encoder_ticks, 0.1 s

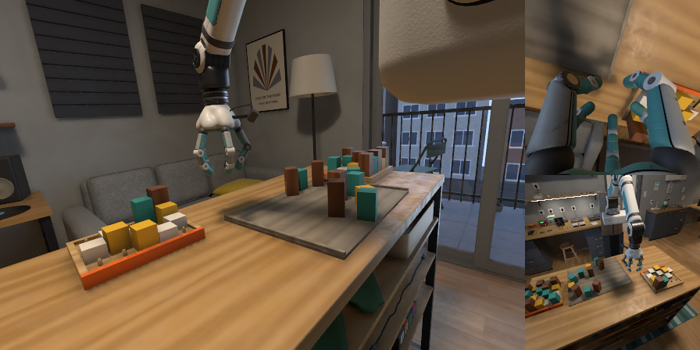R joints -1 50 82 1 49 -64, 685 18 152, 0 2 -100, 43 90 1, 62, tips 0 -38 147, 37 -12 147, 23 32 147, -23 32 146, -37 -12 146. Torso joints 830. Base. Camera 122 285 257, 81 -55 -22, -58 -81 -8
2034,2613,2978,2062,2603,1321,62,0,-38,147,37,-12,147,23,32,147,-23,32,146,-37,-12,146,830,0,0,2048

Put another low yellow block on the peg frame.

2099,2615,2975,2054,2606,1313,61,0,-38,147,37,-12,147,23,32,147,-23,31,146,-37,-12,147,830,0,0,2048
